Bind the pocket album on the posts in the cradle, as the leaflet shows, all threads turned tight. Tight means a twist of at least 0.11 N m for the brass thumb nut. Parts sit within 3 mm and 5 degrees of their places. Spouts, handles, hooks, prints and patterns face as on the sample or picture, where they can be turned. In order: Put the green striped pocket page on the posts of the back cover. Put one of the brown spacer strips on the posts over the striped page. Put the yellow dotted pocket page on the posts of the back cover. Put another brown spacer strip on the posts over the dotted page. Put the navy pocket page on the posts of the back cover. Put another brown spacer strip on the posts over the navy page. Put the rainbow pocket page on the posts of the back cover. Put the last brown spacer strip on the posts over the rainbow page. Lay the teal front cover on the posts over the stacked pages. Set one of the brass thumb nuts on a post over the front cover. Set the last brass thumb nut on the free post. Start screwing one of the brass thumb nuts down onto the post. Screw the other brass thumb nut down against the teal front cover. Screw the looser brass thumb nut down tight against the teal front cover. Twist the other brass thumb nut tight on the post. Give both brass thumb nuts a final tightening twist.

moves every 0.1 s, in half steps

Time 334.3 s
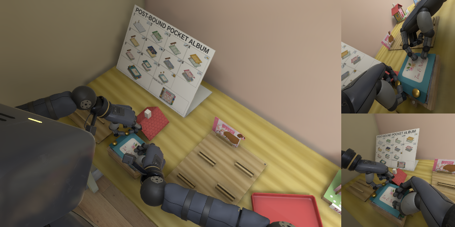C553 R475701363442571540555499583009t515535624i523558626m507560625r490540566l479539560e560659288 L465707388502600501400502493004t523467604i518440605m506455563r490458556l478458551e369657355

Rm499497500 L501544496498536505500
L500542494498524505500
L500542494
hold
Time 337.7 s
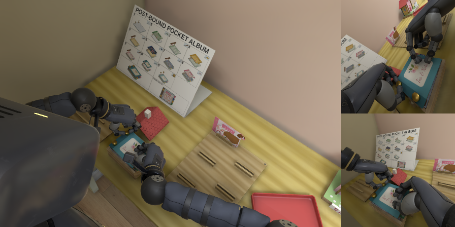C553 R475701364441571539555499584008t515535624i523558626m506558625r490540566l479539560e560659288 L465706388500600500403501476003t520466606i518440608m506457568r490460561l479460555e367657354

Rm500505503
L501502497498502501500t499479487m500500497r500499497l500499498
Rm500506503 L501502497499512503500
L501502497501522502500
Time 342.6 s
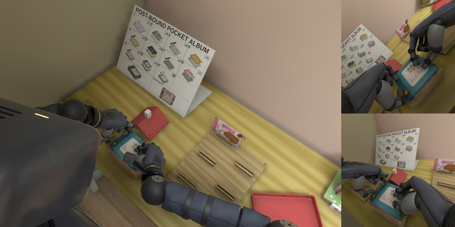C553 R475700364441571539555499584008t515535624i523558626m506558625r490540566l479539560e560659288 L458702380500600500414500449013t518473607i517433608m506457574r490460566l479461559e359656347

L478516480
L490520491
L499518498500500500500
L501512502
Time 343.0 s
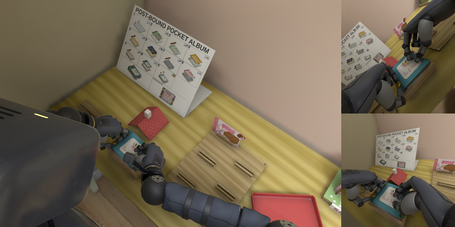C553 R475700364441571539555499584008t515535624i523558626m506558625r490540566l479539560e561659288 L455705377500600500415500448013t518473607i517433608m506457574r490460566l479461559e356656345

hold
hold
hold
Rm500506502 Lt500495500i501505500
L501498502500498500500
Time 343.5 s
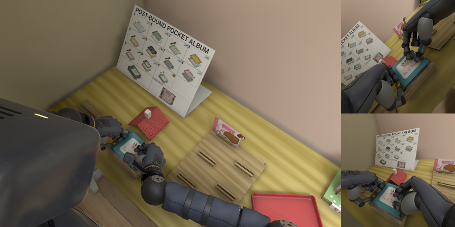C553 R475700364441571539555499584008t515535624i523558626m506558625r490540566l479539560e560659288 L455706377500600500415500448012t518473607i518434608m506457574r490460566l479461559e357656345

Li500505500
Li500505500
Lt500499500i500505500
L501502502500504500500t500498500i500501500
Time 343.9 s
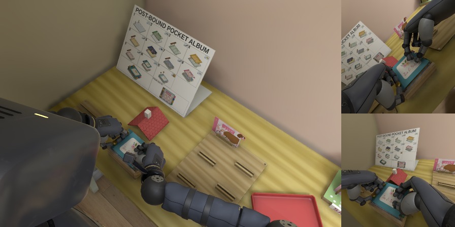C553 R475701364441571539555499584008t515535624i523558626m506559625r490540566l479539560e560659288 L455705377500600500415500447005t518469607i518440609m506457574r490460566l479461559e357656344

L501502502500520500500t500498498i501504498
L501500502500536500500t501489494i502512493m500500498r500500498l500500498
Rm500504503 L501500502500544500500t502482489i504519487m500500497r500500497
L501500502500546500500t502480488i505521486m500500497l501500497
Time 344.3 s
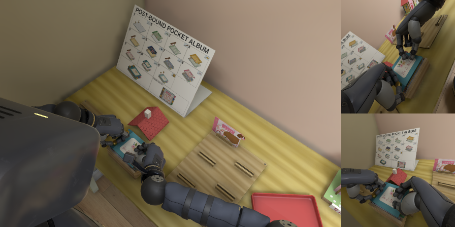C553 R475701364441571539555499584008t515535624i523558626m506559625r490540566l479539560e560659288 L455706377500600500404500472003t519467605i518441608m506457572r490460564l478461558e356651349

L501500502500548500500t502479488i505522485m500500497r500500497
L503500501500544500500t500479488m500500497r500500497l501499498
L502502499500528500500m500500497l501499498
Lm500500497r500500497l500500498
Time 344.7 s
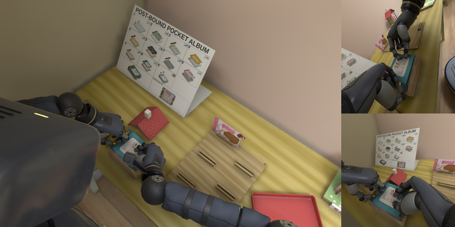C553 R475700364441571539555499584008t515535624i523558626m506558626r490540566l479539560e560659288 L455705378500600500400500496003t522467606i518441609m506457568r490460561l479460555e357648353

Lm500500497l500500498
hold
Rm500504502 L500500500t497479487m500500497r500499498l500499498
hold
hold
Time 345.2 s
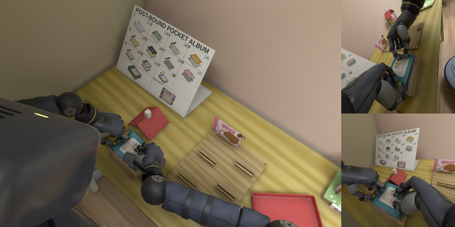C553 R475700364441571539555499584008t515535624i523558626m507558626r490540566l479539560e560659288 L455705378499600500400499496003t522467606i518441609m507456564r490459558l479459552e357648353

Li505522483m500499498r499499499l500499499
Lt497482489i504520486m500499499
Rm499504502 Lt498492496i502509495r500500499
Lt500501500i500499500m500501501r501501501l500501501
Lt500502500i499498500
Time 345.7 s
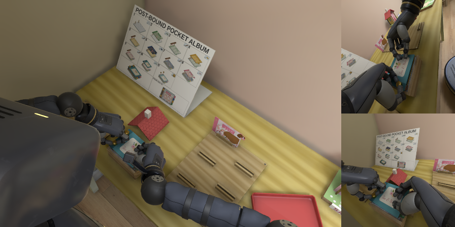C553 R475700364441571539555499584008t515535624i523558626m506559626r490540566l479539560e560659288 L455705378500600500400500496004t522467606i518440609m507456564r491459557l478459552e357648353

Lt500504500i499497500
Lt500504500i500496500
Lt498506500i499493499m500500504r500500502l500500502
Lt497503500i500495499m500500506l500500503
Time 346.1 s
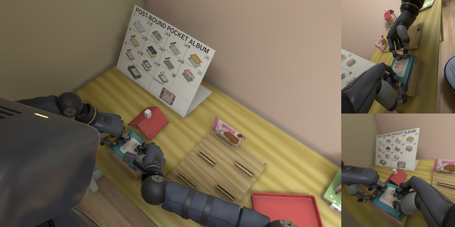C553 R475700364441571539555499584008t515535624i523558626m506559626r490540566l479539560e560659288 L455705377500600500400500497012t521473606i517434609m507457566r491460559l478459553e357648353

Rm500504501 Lt496501500m500500506r499499504l500501503
Li500500499m500500506r499500504l500500503
Lt498500500
Lm500500503r500500502l501500502
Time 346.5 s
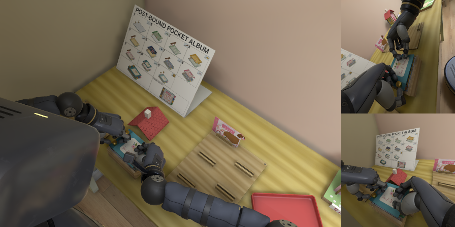C553 R475701364441571539555499584008t515535624i523558626m506559625r490540566l479539560e560659288 L455705378500600500400500497013t518473606i517433608m507457573r490460563l478460557e357648353

Lr500500502
Rm500503502 Lr500500502
Lr500500502l500500501
hold
Lr500500501l500501501
hold
L501500502500498500500
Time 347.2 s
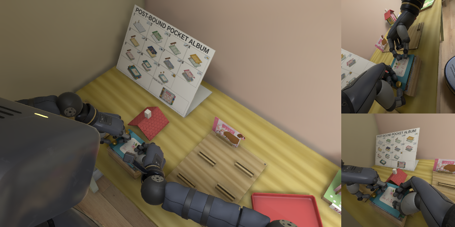C553 R475701364441571539555499584008t515535624i523558626m506559625r490540566l479539560e560659288 L455705378500600500400500497013t518473606i517433607m507457574r490460566l478461559e357648353

Rm500502503 L500502500500476500500
L501504496500450500500
L498504494500434500500
L499500498500432500500
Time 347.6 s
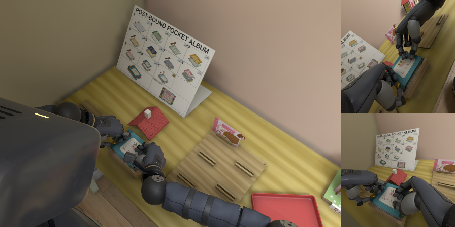C553 R475700364441571539555499584008t515535624i523558626m507558626r490540566l479539560e561659288 L455706377500600500408500460013t518473606i517433607m507457574r490460566l478461559e356651349

L501500502500454500500
Rm500503501 L501500502500480500500
hold
hold
L499502503t500498500i500502500
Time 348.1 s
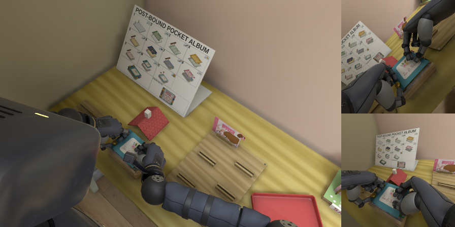C553 R475701364441571539555499584008t515535624i523558626m507558625r490540566l479539560e561659288 L455706377500600500415500447013t518473606i517433607m507457574r490460566l478461559e356655346

L499502504t500497499i500503499
Rm499503501 L499502504t501490496i502509496m500500498r500500498l501500498
Lt500496500i501504500m500500501r500500501l501500501
Li500503501r500500501
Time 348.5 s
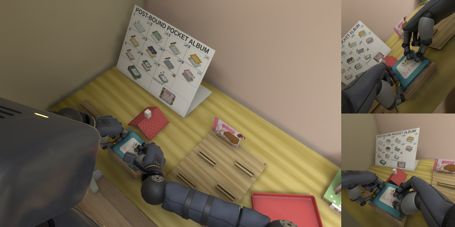C553 R475701364441571539555499584008t515535624i523558626m506559625r490540566l479539560e560659288 L455706377500600500415500447004t518468605i519439605m507457573r490460565l479461558e356655346

Lt500501500i500500501r500500501l500500501
Lt501492496i502509496m500499498r500500497l500500498
Lt502483491i503516490m500500497
Rm500502502 L500502500t502481490i503517489m500500497r500500497l501500497
Lt502480489i503520488m500500497r500500497l501499497
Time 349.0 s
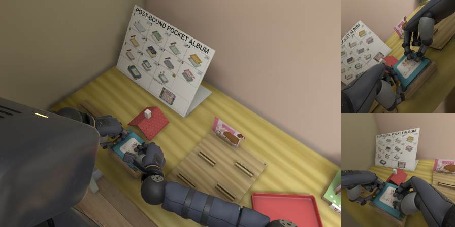C553 R475701364441571539555499584008t515535624i523558626m506559625r490540566l479539560e560659288 L455706378500600500415500447003t519467605i520440607m507457572r490460564l479461557e356655346

Lt501479489m500500497r500500497
L500506500500502500500m500500497r500500497l500500498
L501518502500510500500i504520486m500500497r500500497l500500498
L501530502500518500500
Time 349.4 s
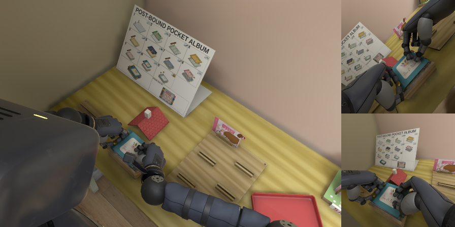C553 R475700364441571539555499584008t515535624i523558626m506559626r490540566l479539560e560659288 L455706377500600500414501448003t518466606i518440607m507457568r490460561l479460555e356654346

L501530502499530503500i504520487m500500497r500499497l500499498
Rm500501501 L500528500497540503500
L502526499497544503500t502479488i504519490m500500497l500499498
Rm500501501 L501526497499546503500
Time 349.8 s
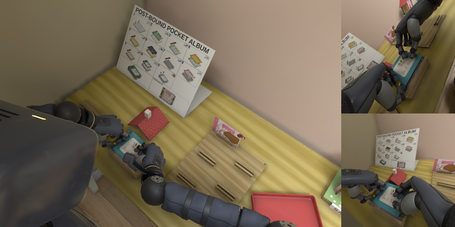C553 R475700364442571540555499583008t515535624i523558626m507559626r490540566l479539560e560659288 L455707378501600501403501474003t520467605i519441605m507457565r490459557l479459552e356649351

Rm499501501 L501526497499544503500m500499498r499499499l500499499
Rm499500500 L501524497499538503500
L501524497499524503500
Li504519490m500499499r500499499
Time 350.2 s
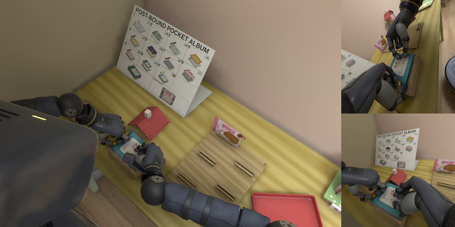C553 R475700364442571540555499583008t515535624i523558626m506559625r490540566l479539560e560659288 L456707378501600501400501499004t522467605i518441605m507456563r490458557l478458551e358647355

hold
hold
L499524498498506501500
Rm500499501 L499524498498508501500
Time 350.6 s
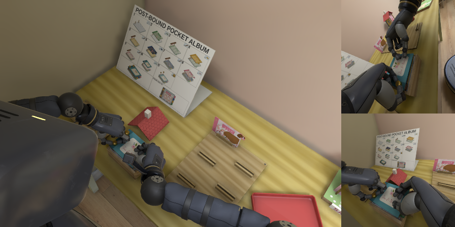C553 R475700364442571540555499583008t515535624i523558626m506559625r490540566l479539560e560659288 L456707378501600501400501500004t522467605i518441605m507455562r490458556l478458551e358647355

L499524498499506503500
hold
hold
L499518498t499484492i503515493
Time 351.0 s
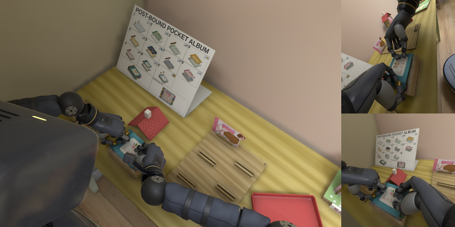C553 R475700364442571540555499583008t515535624i523558626m506558626r490540566l479539560e560659288 L456707378501600501400501503004t521467605i518441606m507455562r490458556l478458551e358646355

L499510496t500494498i501506498
L499504496t500501500i500499500
Rm500501500 L501496496498496501500t501503501i500498500
L499496496500468500500t500504500i499497500
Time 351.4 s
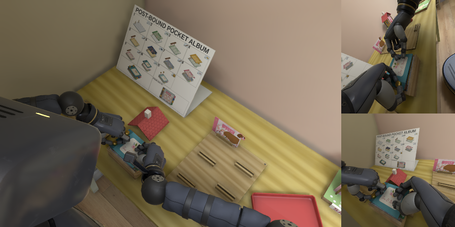C553 R475701364441571539555499583007t515535624i523558626m506557625r490540566l479539560e561659288 L456706377500600500400500502006t521468606i518439606m507455562r490458556l478458551e358646355

Rm500502501 L499498498500438500500t500505501i499497500
Rm500502501 L499498498500424500500t500503499i500497500
Rm500502501 L500500500500426500500t500502500i500498500m500500501r500500501l500500501e502544459
Rm500502501 L499500503500454500500t498500500i500498501m500501505r500500503l501502503
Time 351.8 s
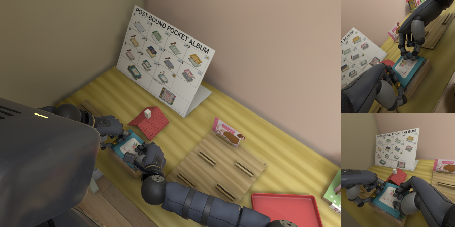C553 R475701364442571539555499583008t515535624i523558626m506558625r490540566l479539560e560659288 L455706377500600500409500459012t521473606i518436606m507455562r490458556l478458551e356651348

L499500503500482500500t497500500i499498501m500502507r500501504l501502505
Lt497500500m500501508r500502507l500501503
Rm499502502 Lm500500506l500501502
Rm499503502 Lt499496501i501503501m500500505r500501505l500501504
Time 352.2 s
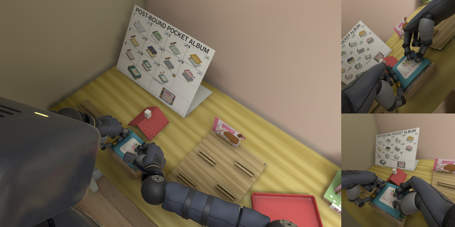C553 R475701364441571539555499584008t515535624i523558626m506558624r490540566l479539560e560659288 L455706377500600500415500447012t518473606i517434607m507456571r490460563l478460555e356653347

L502502499503502501500i500504501r500500503l501501504
Rm500503502 L500504500t499496500i500504500
L500504500500502500500t499497500i500505500
L500506500t500498500i501505500
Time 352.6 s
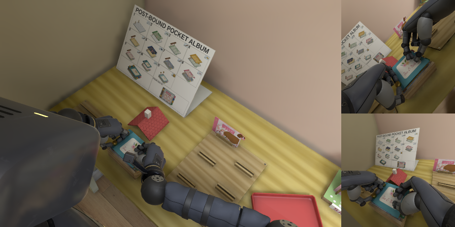C553 R475701364441571539555499584008t515535624i523558626m506558625r490540566l479539560e560659288 L455706377500600501415500448006t517469606i518438608m507457574r490460566l479461559e356653347

L500512500500502500500t500502500i500502500
L500522500500506500500t501494496i501507496m500500499r500500499l500500499
Rm500503502 L499526498499518503500t502485492i503513492m500500497r500500497l500500498
L497528499497532503500t503478489i504518489l501500497
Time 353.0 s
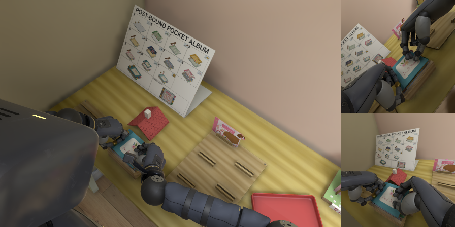C553 R475700363442571539555499583008t515535624i523558626m506559625r490540566l479539560e560659288 L455707377500600502412501453004t518468605i519440606m507457573r490460565l479461558e356652348

L500528500497542503500t502480490m500500497r500500497
L501528497499546503500t500479489i501519489m500500497r500500497l501499497
L500528500499548503500t501479489m500500497r500500497
L500528500497550503500m500500497r500500497l500500498
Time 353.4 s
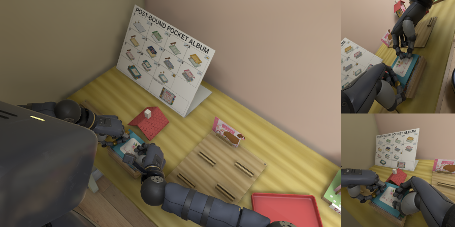C553 R475700363442571540555499583008t515535624i523558626m506559626r490540566l479539560e560659288 L456707378501600502401501483003t521467605i518441606m507457569r490460561l479460555e356646353

L501528497497550503500m500500497r500500497l500500498
L501528496499546503500
L501528496499532503500m500500497r500499497l500499498
Rm500502501
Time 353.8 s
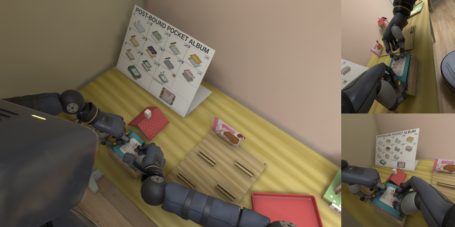C553 R475700364442571540555499583008t515535624i523558626m506559626r490540566l479539560e560659288 L456707378501600501401501513003t525467605i518441606m507457566r490460558l479460553e359645357

hold
Lm500499498r499499499l500499499
L500526494t496485493i503515492m500499499r500499499
Rm499501501 L500522494t498495498i501505498r500499500
L500516494t500501500i500499500m500501501r500501500l500501501
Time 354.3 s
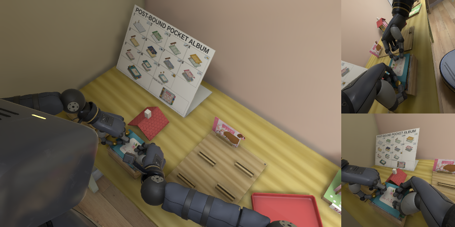C553 R475701364442571540555499583008t515535624i523558626m506558625r490540566l479539560e560659288 L456707378501600501401501514003t525467605i518441606m507456563r490458557l478459551e359645357

L500510494t501503501i500498500
Rm500502502 L500504494t500504500i499497500
L499498496t500505502i499496501
L500496500500494500500t500504502i499496501
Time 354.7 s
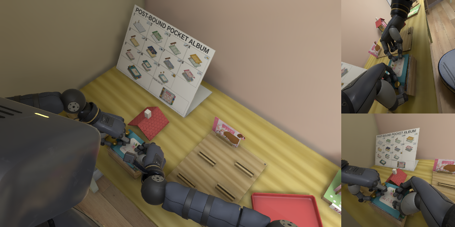C553 R475701364441571539555499583008t515535624i523558626m506558625r490540566l479539560e560659288 L456706377500600500401500514009t525471605i518437606m507457564r490459557l478460552e359645358

L500496500500462500500t499503501m500500502r500500502l501500501e485514476
Rm500503502 L499500496500428500500t496501500i500498501m500500506r500500504l501501504e480542445
L497500497500410500500t494500500i499498501m500500506r500501504l501501503
Rm500504502 L498500501500412500500t494500500m500500506r500500506e500556442
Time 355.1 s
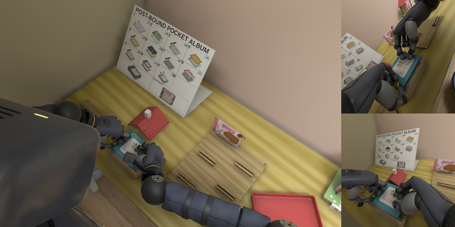C553 R475700364442571539555499583008t515535624i523558626m506558625r490540566l479539560e561659288 L455706376499600500404499471012t522473606i518435607m507457569r490460560l479461555e356651349

L501498502502444499500m499500505l500500503
L499500503503478501500l500500504
Lt499500500r500500502
hold
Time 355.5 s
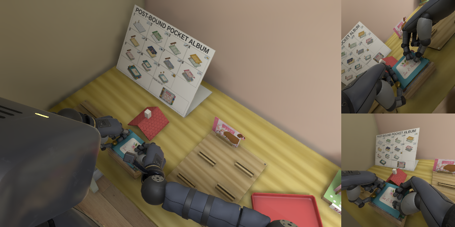C553 R475701364441571539555499584008t515535624i523558626m506558625r490540566l479539560e560659288 L455706377499600501415500447012t518473606i517434607m506457574r490460565l479461559e357657344

Rm500504502 Lt499496500i500504500m500499501r500500501
L501502502
Lt500496500i501505500
L501504502t500497500i500505500
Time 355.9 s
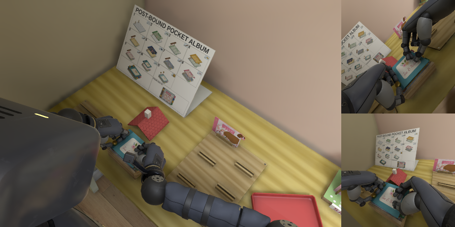C553 R475701364441571539555499584008t515535624i523558626m506558625r490540566l479539560e560659288 L455706377499600501415500448007t517469606i518437608m506456574r490460566l479461559e357657344

Rm500504502 L501506502i500505500
L499512503500502500500t500501500i500505500
L498522501500506500500t501498499i501503499
L497526499498518501500t501488495i502510495m500500497r500500498l500500498
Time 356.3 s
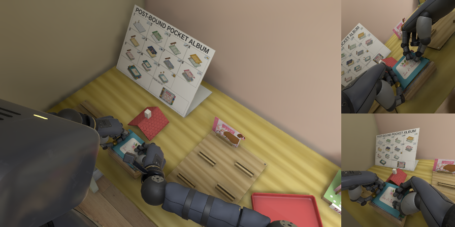C553 R475701363441571539555499584008t515535624i523558626m506559625r490540566l479539560e560659288 L456707377501600502413502451005t518469605i518441606m506456574r490460566l479461559e357656344

L497528499497530503500t502481490i504516490r500500497l501500497
L500528500497538503500t502480489i504519489m500500497
L500528500497538503500m500500497r500500497l501499497
L500528500497538503500m500500497r500500497
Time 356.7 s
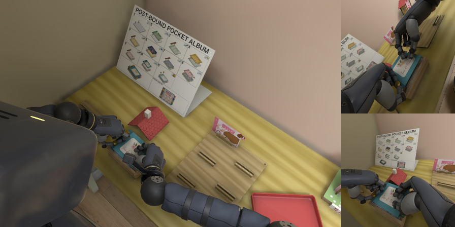C553 R475700363442571540555499583009t515535624i523558626m506559626r490540566l479539560e560659288 L456707378501600501404501472004t521468605i518441606m506456571r490460563l479461556e356651349

L501528497499540503500m500500497l500499498
L501528497499540503500m500500497r500500497l500500498
Rm499502501 L501528496497536503500
L501528496497524503500m500500497r500499497l500499498
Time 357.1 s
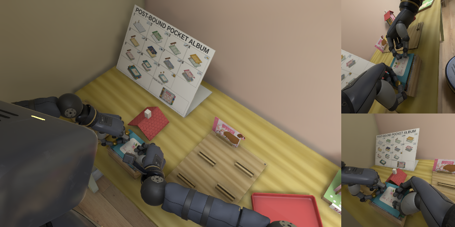C553 R475700363442571540555499583008t515535624i523558626m506559625r490540566l479539560e560659288 L456707378501600501400501500003t525467605i518441606m506456567r490460559l479460553e358648353

hold
Rm500502501 Lt496481490i504518489m500500497l500499498
Lm500499498r499499499l500499499
Rm500501501 Lt497485493i503514492
L501522496t499495498i501505498m500500501r500499500
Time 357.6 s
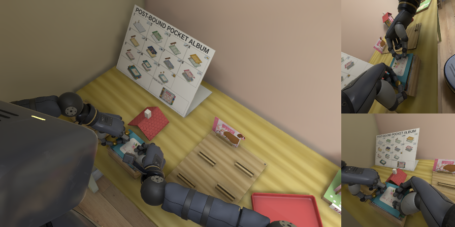C553 R475701364442571540555499583008t515535624i523558626m506559625r490540566l479539560e560659288 L456707378501600501400501502003t525467605i518441606m506455563r490458557l478458551e358648354

L501516496t500501500i500499500r501501501l500501501
Rm500501502 L501510496t500503500i500498500
L501504496t500504500i499496500
L501498496t500505502i499495501
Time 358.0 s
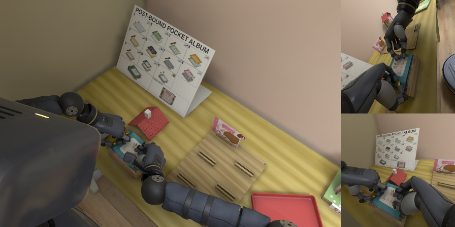C553 R475701364441571539555499583008t515535624i523558626m506557625r490540566l479539560e561659288 L456707377500600500400500503007t525470604i518438605m506456565r491459558l478459552e358648354

L499496498500496500500t500504501
L500496500500468500500t499503501i500497501m500500502r500500501l501500501
Rm500503502 L497498499500440500500t496501500i500498501m500501505r499501502l501502503
L497500497502426499500t494500501m500500506r499499504l501501505
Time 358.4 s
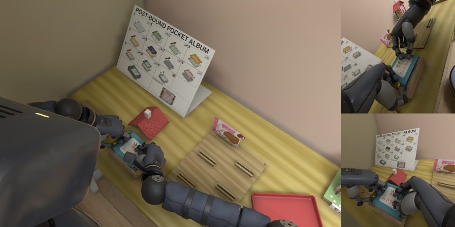C553 R475701364441571539555499583008t515535624i523558626m506557625r490540566l479539560e561659288 L455706377500600500404500473012t523473606i518434607m506457568r490460559l479461554e356649351

Rm500504502 L499500498502428499500m500500506r499500504
L501500502500454500500t496500501m500500505r500500503l500500503
L501500504500482500500r500501503
Li499499501r500500502l500500502
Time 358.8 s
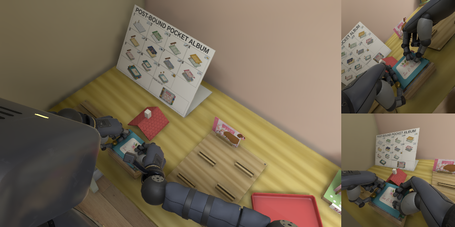C553 R475700364441571539555499584008t515535624i523558626m506558625r490540566l479539560e561659288 L455706377500600500415500447012t518473606i518434607m506457573r490460563l479461558e356654346

Lr500500502
L500500500t499501500r500500502
Rm500504502 L498494501
L501486502
L509482512498502501500
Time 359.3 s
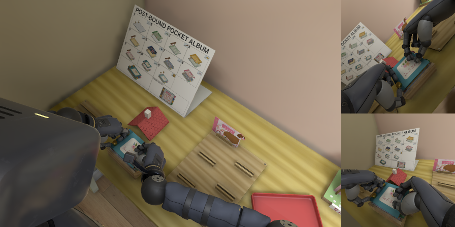C553 R475701364441571539555499584008t515535624i523558626m506558625r490540566l479539560e561659288 L455704377500600501415500447013t517474607i517433608m506457574r490460566l479461559e356654346

L520484525
Rm500504502 L533492537498504501500
L542500545500506500500
L534508536
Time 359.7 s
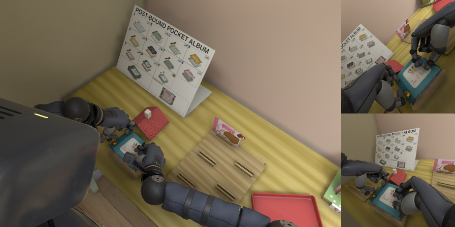C553 R475701364441571539555499584008t515535624i523558626m506558625r490540566l479539560e561659288 L462702384500600500413500450013t517474607i517433608m506457574r490460566l479461559e363656351

L521516524
L510518511
Rm499505502 L503518503
hold
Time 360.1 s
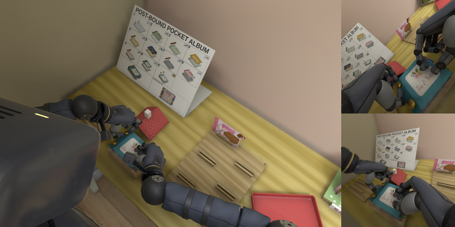C553 R475701364441571539555499584008t515535624i523558626m506558625r490540566l479539560e560659288 L465705387500600500413500450013t517474607i517433608m506457574r490460566l479461559e367659352

hold
hold
Rm500504502 L499502503t501496500i501505500
L499502504t501495500
L499502504i501505500
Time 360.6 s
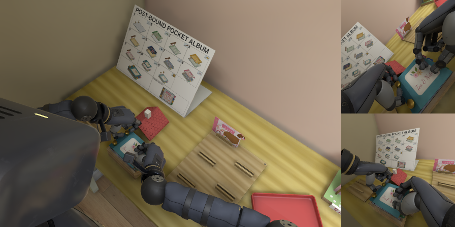C553 R475700364441571539555499584008t515535624i523558626m506558625r490540566l479539560e560659288 L465706387500600500413500450011t517472607i518435608m506457574r490460566l479461559e367659352

L501504502t500497500i500505500
L501512502500502500500i500505500
L500520500500506500500i501505500
Rm500504503 L497526499499520503500t500503500i501505500
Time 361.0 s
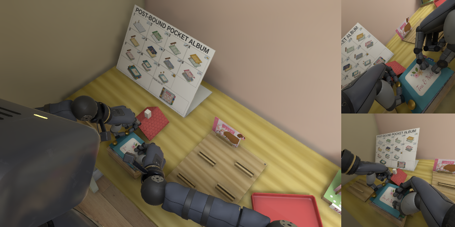C553 R475700364441571539555499584008t515535624i523558626m506559625r490540566l479539560e560659288 L465706388501600501413501451006t518469606i518440608m506457574r490460566l479461559e367659352

L497530499499532503500t500496499i500503499
Rm501503502 L497530499497536503500t501488495i502510495m500500498r500499498l500500498
L497528499497538503500t501479491i503516490m500500497r500500497
L497528499499538503500t501478489i504519489m500500497l501500497
